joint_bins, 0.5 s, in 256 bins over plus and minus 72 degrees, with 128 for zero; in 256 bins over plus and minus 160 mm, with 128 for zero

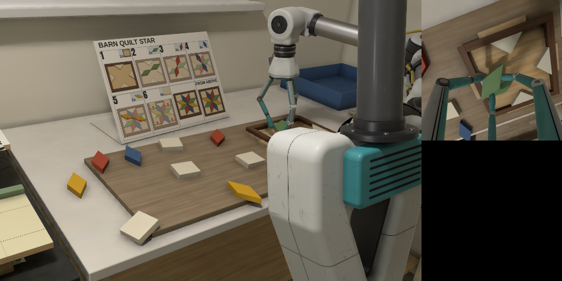R joints 119 61 -100 79 -86 100 -24, 609 -404 852, -7 -7 -99, -74 -66 10, 45, tips 0 -27 199, 26 15 200, -26 16 199. Torso joints 179. Base. Camera -221 446 1316, 74 -53 -41, -56 -83 7

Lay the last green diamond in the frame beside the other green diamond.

129 129 124 108 122 128 128 45 128 128 128 128 128 128 127 128 128 128 128 128 128
